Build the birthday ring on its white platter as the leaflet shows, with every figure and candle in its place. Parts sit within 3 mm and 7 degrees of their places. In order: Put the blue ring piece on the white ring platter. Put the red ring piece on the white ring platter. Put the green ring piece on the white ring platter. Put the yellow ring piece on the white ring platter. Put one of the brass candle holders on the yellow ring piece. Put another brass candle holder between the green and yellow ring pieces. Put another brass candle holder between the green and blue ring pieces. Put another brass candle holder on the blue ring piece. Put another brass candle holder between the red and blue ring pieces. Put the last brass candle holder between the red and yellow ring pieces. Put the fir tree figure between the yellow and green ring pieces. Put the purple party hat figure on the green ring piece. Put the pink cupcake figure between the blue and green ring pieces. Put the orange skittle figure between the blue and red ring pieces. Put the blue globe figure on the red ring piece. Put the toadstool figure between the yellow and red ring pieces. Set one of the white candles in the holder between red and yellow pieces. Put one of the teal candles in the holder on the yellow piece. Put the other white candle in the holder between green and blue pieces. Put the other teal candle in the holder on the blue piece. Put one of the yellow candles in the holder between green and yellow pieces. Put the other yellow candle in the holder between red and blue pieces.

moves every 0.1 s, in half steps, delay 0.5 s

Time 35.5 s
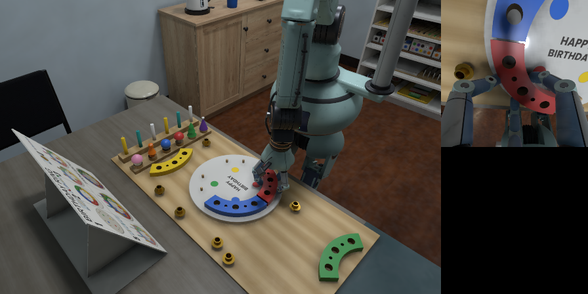C540 R542678419499600502464497593050t500468646i532518646m474516645e548530435

Rt500499500i501501500m499501500
Rt500497500i503501500m497502500
Rt500495500i504502500m495503500
Rt500493500i504502499m492504500
Ri501501500
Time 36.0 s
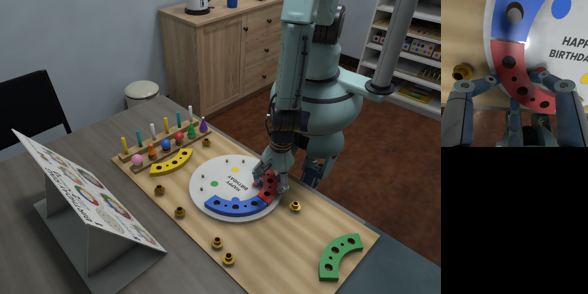C540 R542678419499600502464497593051t500467646i533518647m474516646e548530435

Rt500497500i499500500
R500498500
R501486498
R504470493500498500500i499500500
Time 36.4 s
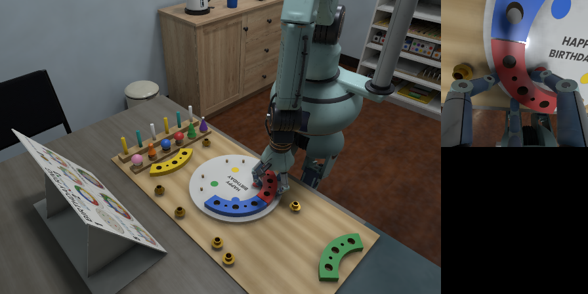C540 R542678419499600502464497593061t500462646i537520647m469518646e548530435

R518458472498494499500
R533454446499488497500
R549468415501482498500m500500501
R561486394501478498500
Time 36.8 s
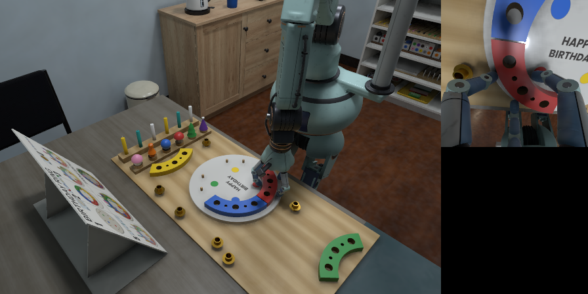C540 R542677418499600502464497593066t500459646i536520647m465520646e549529435

R566502383498476499500
R568510384498476499500
R568516385499476497500
R564520389497478497500
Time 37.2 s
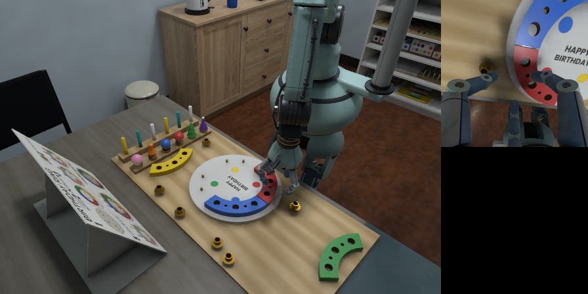C540 R549669407499600502456498590066t500459646i535520647m465520646e556524436

R554524406496482499500
R542524425496486499500
R524524453498490499500
R512522477498494499500
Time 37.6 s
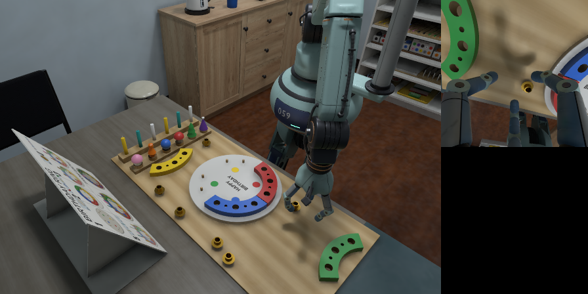C540 R564670382499600502441498580066t500459646i535520647m465520647e567533426

R504514493
hold
hold
hold
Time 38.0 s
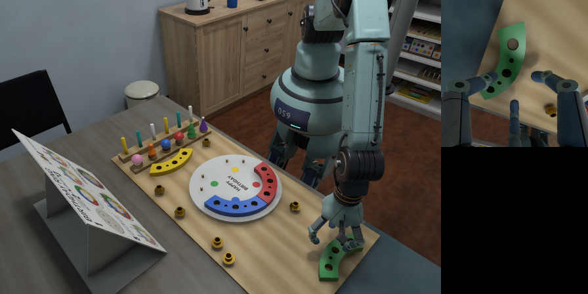C540 R573675365500600501432499573066t500459646i535520647m465520647e573544419

R498512499
R496524499m501500500
R498526499t500503500i495497499m505497499
R498518499t500504501i496498500m504497500
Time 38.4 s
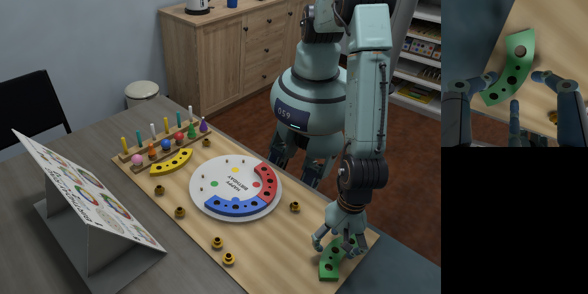C540 R574677365500600500431500573066t500459646i535520647m465520647e574545418

R500508500t500511501i490494501m510494500
R500504500t500501500i499499500m502499500
Rt500503498i495497498m505497498
Rt500506497i493495496m508494496
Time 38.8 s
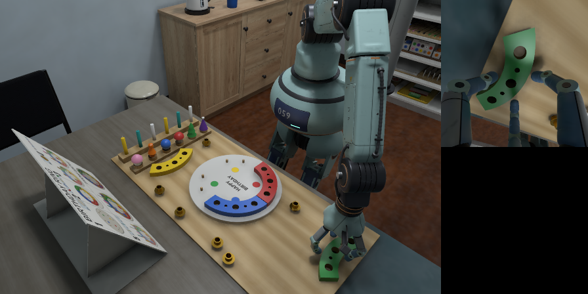C540 R574681364500600500431500573064t500460646i535520646m466520647e573548417

Rt500508498i491494497m509494497
R500496500t500510498i492494498m508493498
R497484501i495494499m505493499
R489470507500498500500t500511497i498494499m503493499
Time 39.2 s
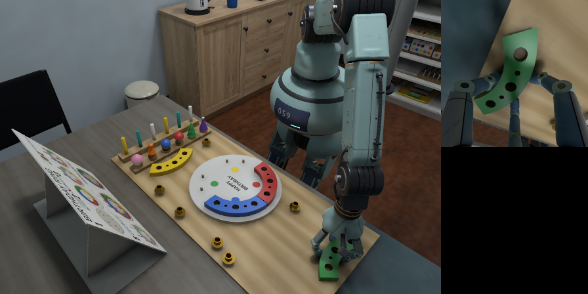C540 R574682364500600500431500573054t500463647i530518646m471517647e573549417

R468458521500492500500t500510498i498493499
R446454537500486500500
R418462555500480500500i499493499m502492498
R400474568502474501500
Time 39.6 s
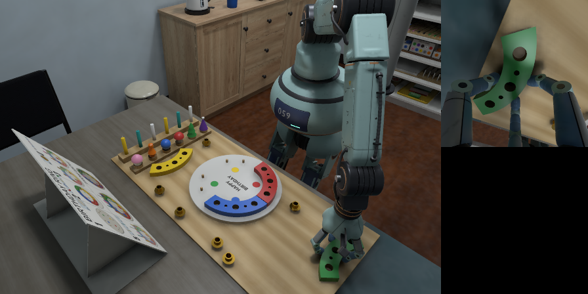C540 R574681364500600500431500573047t500464646i524516645m476516645e573549417

R389482573502472501500
R389486573500472500500i499493499m500492499
R392492572500472500500
R391494573502472501500
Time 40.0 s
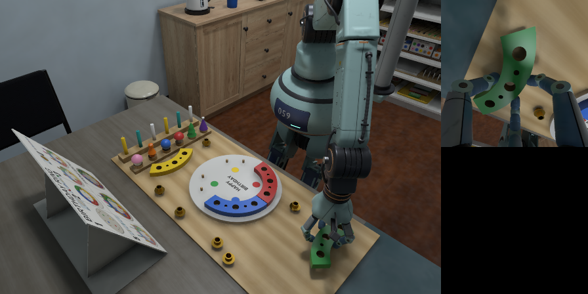C540 R562672372500600499424500565047t500463647i525515645m476516646e566538423

R391498573502474501500
R389498575502472501500t500511497i501493499
R389500575502472501500
R389500573499472502500
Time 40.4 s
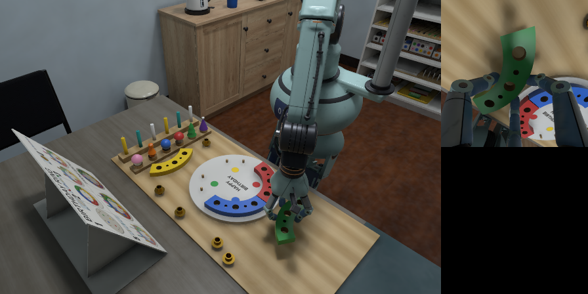C540 R538669388500600499412501548047t500463647i525515645m476515646e552532432

R389504573499472502500
R394506570502472501500
R408510562502476501500
R427514548501482503500
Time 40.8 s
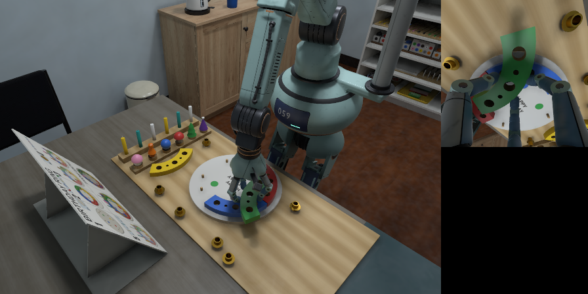C540 R514669404501600500404501529047t500462647i525515645m475514646e537530441

R454516529501488503500
R476516515
R492512506500498500500
R497504501
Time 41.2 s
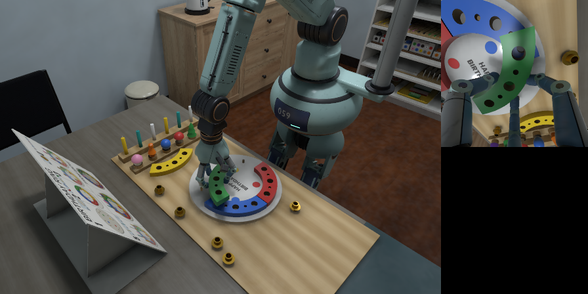C540 R491670419501600500400501509048t500462647i525514645m476514646e524533450

hold
hold
hold
R497500501
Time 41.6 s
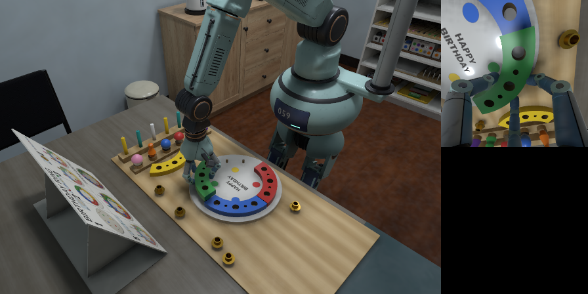C540 R484673423501600500400501503048t500462647i525514645m476514646e520536452

R496500501501498498500
R496502501
R498506499
R500510500
R500510500
R500508500
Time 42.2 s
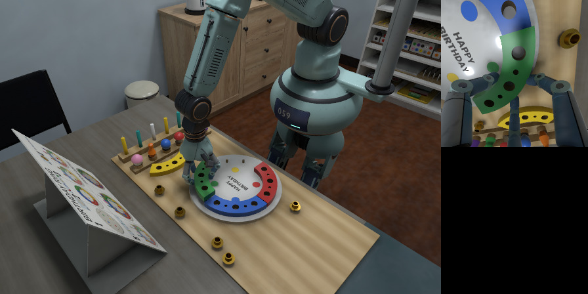C540 R484673423501600500400501503048t500462647i525514645m476514646e519537452

R500508500
R500508500
R500508500
R500508500
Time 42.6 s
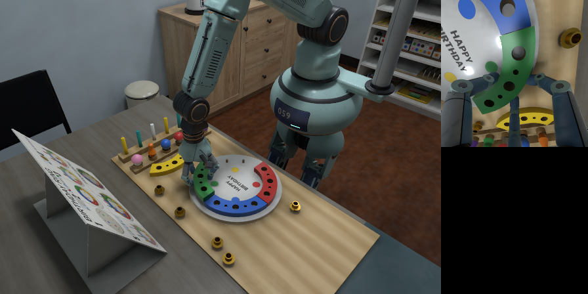C540 R484675423501600500400501502048t500462647i525514645m476514646e519538452

R500510500
hold
hold
hold
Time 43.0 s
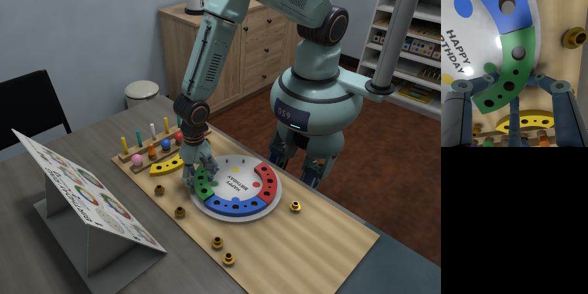C540 R484677423501600500400501503048t500462647i525514645m476514646e518539452

Rt500506499i500497500m500497500
Rt500499500i499500500m500499500
Rt500498500i502501500m498501500
Rt500496500i504502500m496502500
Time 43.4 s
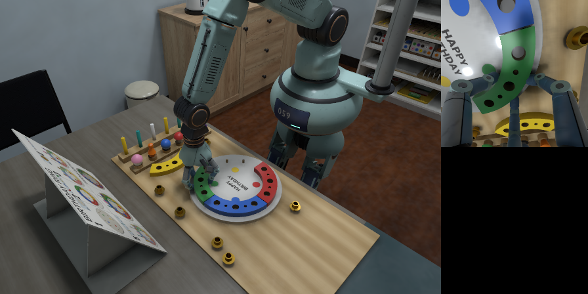C540 R484678423501600500400501503048t500462647i525514645m476514646e518541451

Rt500495499i509504500m490505500
Ri508504501
Rt500501500i506503501
Rt500503500
R500492500
R500478500t500502500m499501501
R488464511
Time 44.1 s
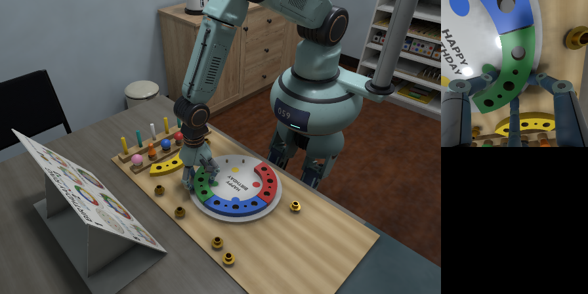C540 R483678423501600500400501502060t500457647i530518646m470518646e518540451

R468456527500498500500
R444468549500494500500
R418492568500492500500
R413514572500490500500
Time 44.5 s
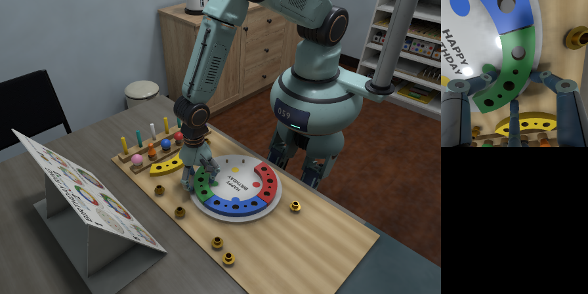C540 R483677423501600500400501502065t500459647i534520647m465520646e518539452

R427526560499492502500
R453530541501496503500
R476528522501498503500
R489520507
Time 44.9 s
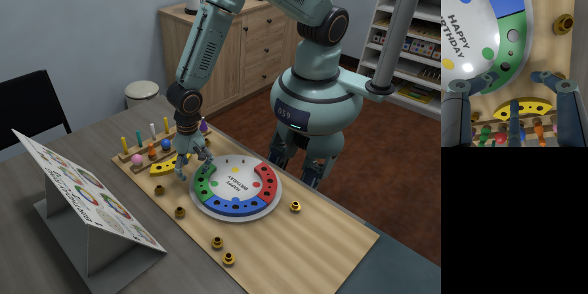C540 R475670431501600500400501500065t500460647i534520647m464521647e514536460

hold
hold
hold
hold
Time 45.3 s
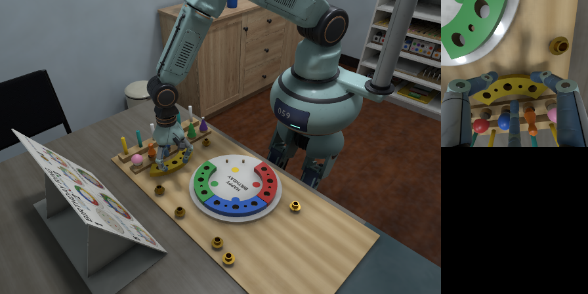C540 R461675442501600500400501495065t500460647i534520647m464521647e507543465

R500512500
R501524503t500501500i499500500m501499500
R501526503t500504499i495497499m506496499
R500518500t500505500i496498500m504497500
Rt500506500i496498500m504497500
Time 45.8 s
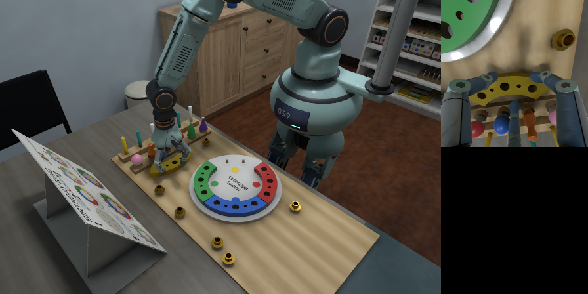C540 R460677443500600500400500495065t500460647i534520647m464521647e507544465

R500504500t500503500i496498499m504498499
Rt500505499i492496498m508495498
R500498500t500507498i490495497m511494497
R500484500
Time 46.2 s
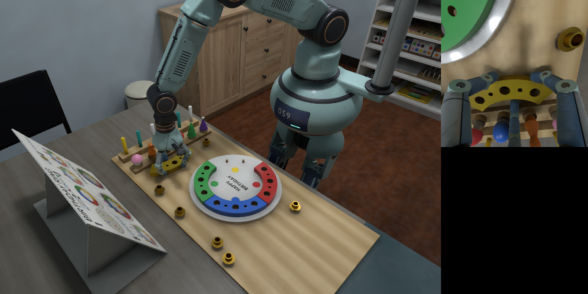C540 R460681443500600500400500495059t500462646i532518646m467519647e505547464

R502466501500498500500t500509498i490496498m513493497
R508442501500490500500t500508498m513492496
R518426502500478500500i492498498
R542428506500452500500i492499498m512492496
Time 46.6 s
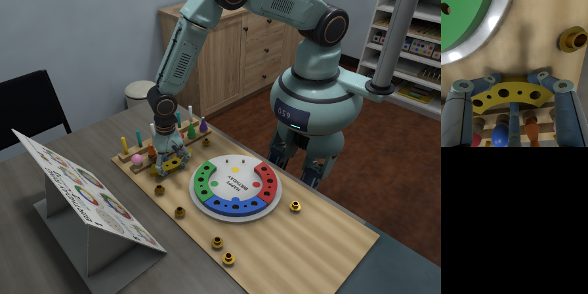C540 R460682443500600500400500495053t500466646i529516646m469518646e505548464

R565446509501428498500m512491496
R575468508501414498500
R577488509501412498500
R579500509500410500500i491500498
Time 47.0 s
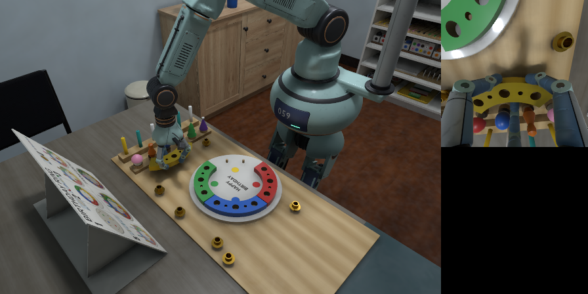C540 R461673443500600500401500489050t500467646i527514646m469518647e508542465

R577504509500412500500
R577508509503412499500
R575512510503412499500
R577514509501412498500
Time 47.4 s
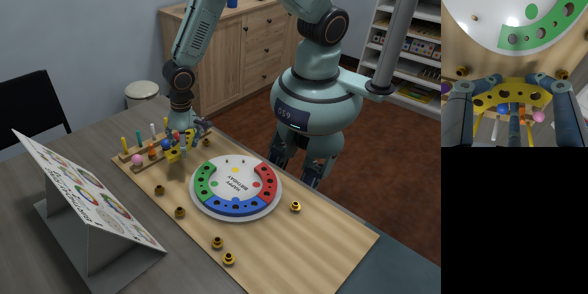C540 R477663445500600500426500433050t500467646i527514646m469518647e518526467

R577514509501412498500
R577516511500412500500i492501498m512491496
R575518510500414500500
R565520509501426498500
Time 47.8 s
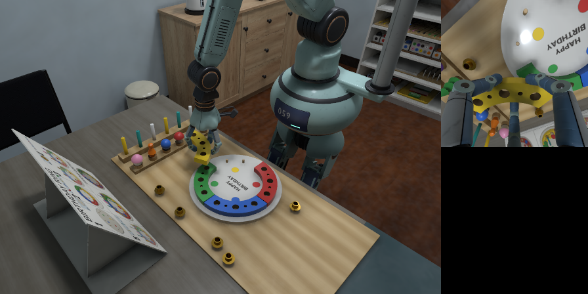C540 R494665448500600500485500401050t500467646i526515646m468518647e524522465

R551522504501440498500
R533522502500462500500
R518518502500480500500
R508510501500492500500
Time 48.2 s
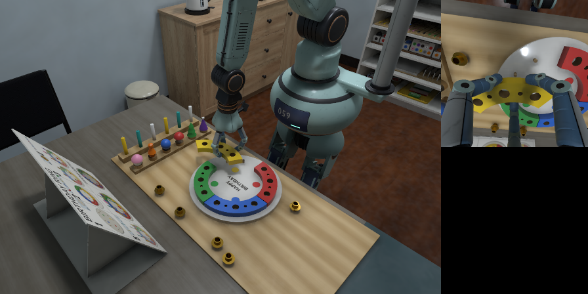C540 R511668450500600500549500413050t500468646i526515646m468518647e528520461

Ri494500499m513492496
R500500500
hold
hold
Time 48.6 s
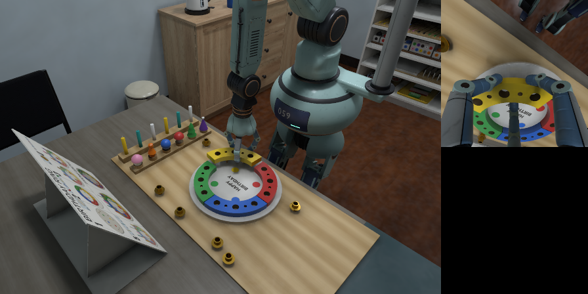C540 R519673451500600500574500432050t500468646i525516646m467518647e528523457

hold
hold
hold
hold
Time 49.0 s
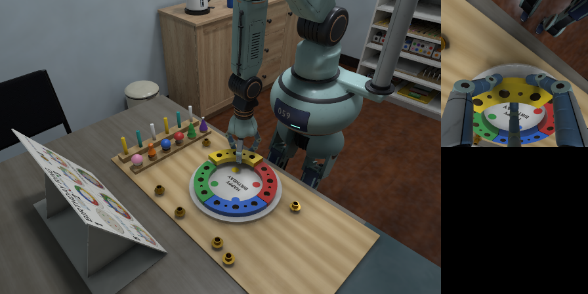C540 R519673451500600500574500433050t500468646i526516646m468518647e527524457

hold
Rt499505499i493501499m513491496
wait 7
R499500502498496499500
R497498501496490499500
R496500501496490499500
R497504501
R500504500
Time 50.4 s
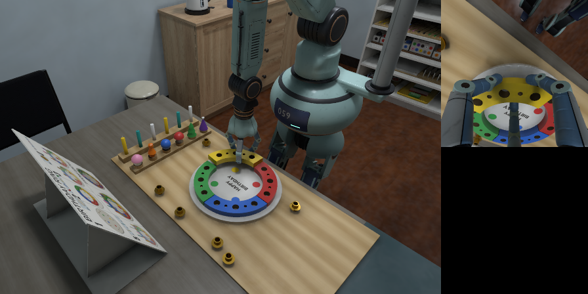C540 R519673451500600500574500433051t500468646i526516646m468518647e527524457

hold
R500500500
hold
hold
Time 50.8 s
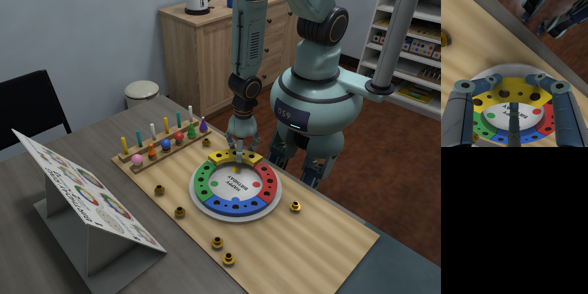C540 R519673451500600500578500437051t500468646i526516646m468518647e527524457

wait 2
R499498502
R499496504497500497500
R499496504495500496500
Re494498511
hold
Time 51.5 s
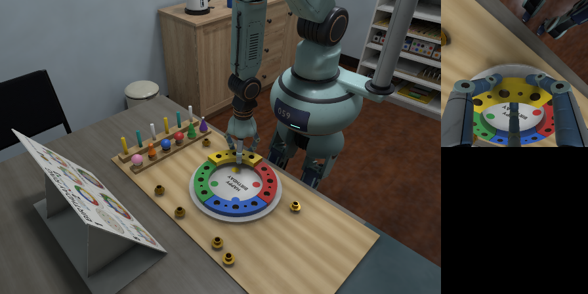C540 R519674451500600500578500437051t500468646i526516646m468518647e527524457

R497500501
hold
hold
hold
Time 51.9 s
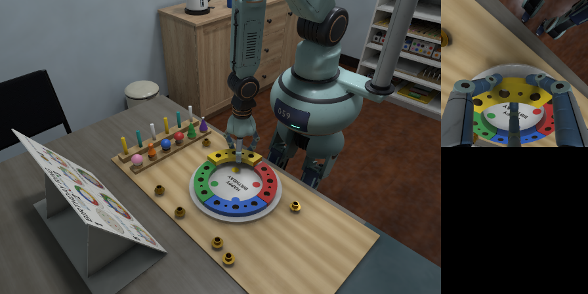C540 R518674451502600499578498437051t500468646i526516646m468518647e528524460

hold
hold
hold
R502498501
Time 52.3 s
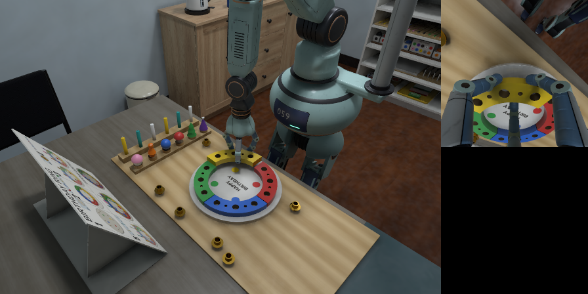C540 R518673451502600499578498437051t500468646i526516646m468518647e526524459

hold
R499498496499500502500
R498502493
R499506496502498501500
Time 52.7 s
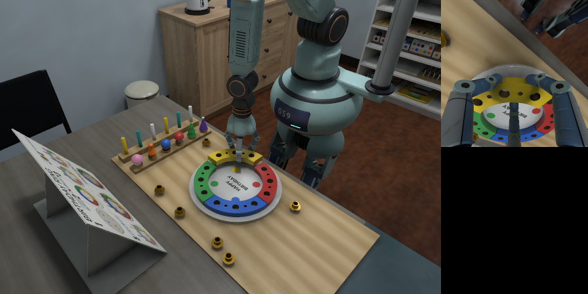C540 R518673451502600499578498437051t500468646i526516646m468518647e526524459

R498508499
R498508499
R498506499
hold
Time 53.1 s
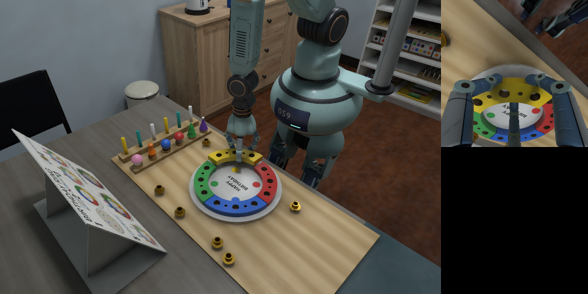C540 R518673451501600498578498437051t500468646i526516646m468518647e527524458

hold
hold
R502500501500502500500
R504500501
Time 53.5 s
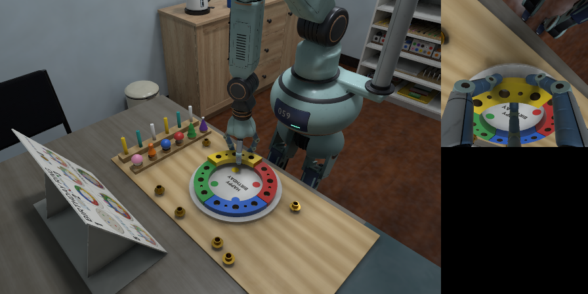C540 R518675451501600499578499438051t500468646i526516646m468518647e526525457

hold
R501504503i493500497m514492495
R501506503501502498500
hold
hold
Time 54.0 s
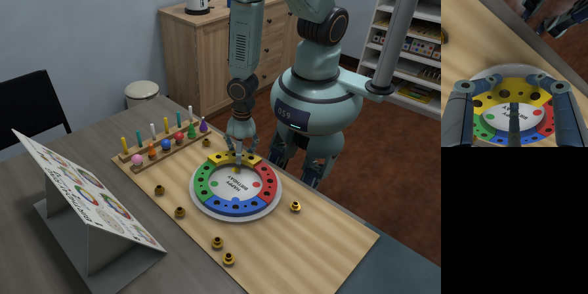C540 R518674451501600499578499437051t500468646i526516647m468518647e526525457

hold
hold
hold
R500500500500498500500
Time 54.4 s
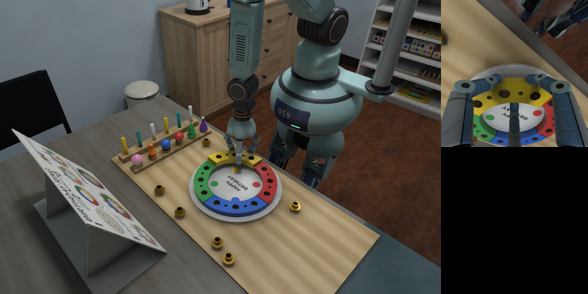C540 R519675451501600500577499436051t500468646i526516646m468518646e526526457

hold
hold
R498500499
hold
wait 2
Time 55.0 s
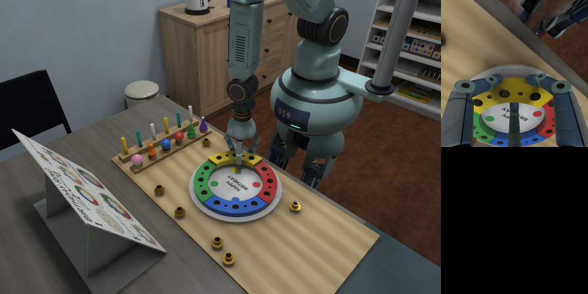C540 R519675451501600500578499437051t500468646i526516645m468518646e525526457

R499500497501500503500
hold
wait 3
R499500502
R499498502499500497500
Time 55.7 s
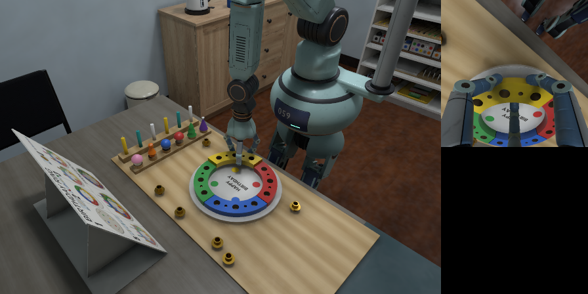C540 R518675451500600500578500437051t500468646i526516645m468518646e526526457

hold
R500498500500500500500
hold
R500500500i493501499m513491496
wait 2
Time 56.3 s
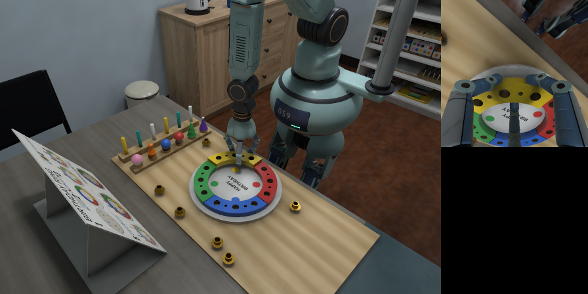C540 R518675451501600500578499437051t500468646i526516645m468518646e525526457

hold
hold
R500500500
hold
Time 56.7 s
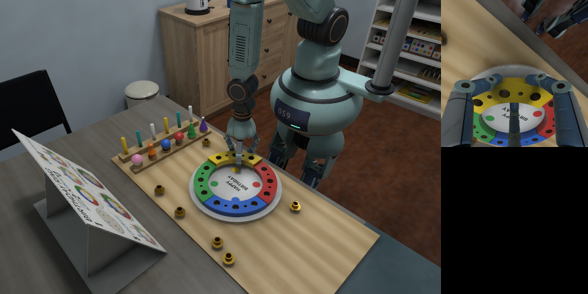C540 R518675451501600500578499437051t500468646i526516646m468518646e526526457

hold
hold
R500500500
hold
hold
R501502498
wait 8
R500502500
hold
hold
R501504498
hold
hold
hold
hold
hold
hold
hold
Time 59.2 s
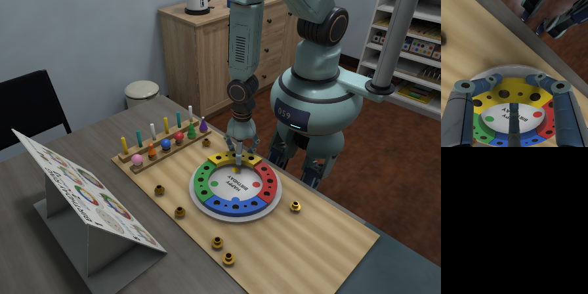C540 R519676451501600500578499437050t500468646i526516646m468518646e525526457

R500502500
R500500500
R500498500
R500496500
R500494500
R500494500
R500492500
R500490500
R500490500
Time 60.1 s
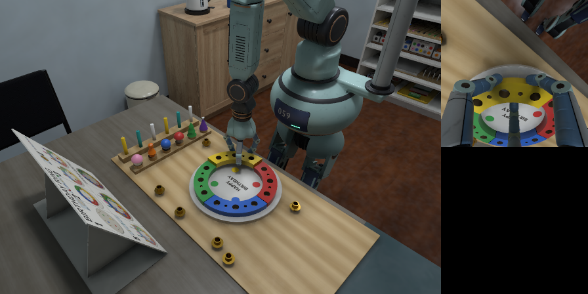C540 R518675451501600500578499437051t500468646i526516646m468518646e526526457

R500488500503500499500
R500488500e508490503
R494486494
R501492503
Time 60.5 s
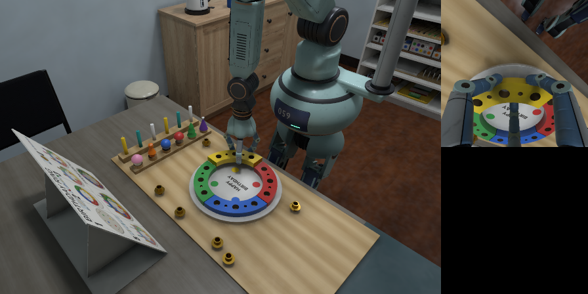C540 R518674451501600499578499437051t500468646i526516646m468518646e527524458

hold
R496496499
hold
hold
